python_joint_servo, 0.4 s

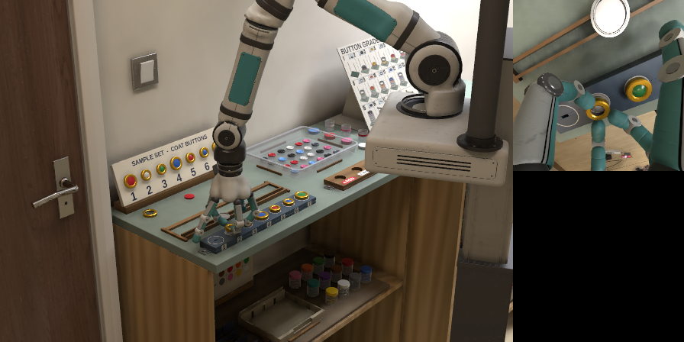R joints -9 51 112 0 17 -156, 510 73 31, 0 0 -100, -96 26 0, 25, tips 0 -20 132, 100 -32 139, 12 16 133, -12 17 132, -100 -32 139. Torso joints 850. Base. Camera -89 1738 955, 28 -87 -40, -95 -30 -1
arm.servo_j([-0.159, 0.891, 1.956, 0.008, 0.290, -2.725])
arm.gripper.move(0.025)
arm.move_thumb(0.000, -0.020, 0.132)
arm.move_index(0.100, -0.032, 0.139)
arm.move_middle(0.012, 0.016, 0.133)
arm.move_ring(-0.012, 0.017, 0.132)
arm.move_little(-0.100, -0.032, 0.139)
torso.move(0.850)
base.move(0.000, 0.000, 0.000)

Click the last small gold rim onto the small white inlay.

arm.servo_j([-0.159, 0.910, 1.946, 0.009, 0.280, -2.725])
arm.gripper.move(0.021)
arm.move_thumb(0.000, -0.018, 0.131)
arm.move_middle(0.011, 0.015, 0.131)
arm.move_ring(-0.011, 0.016, 0.131)
arm.move_little(-0.100, -0.032, 0.140)
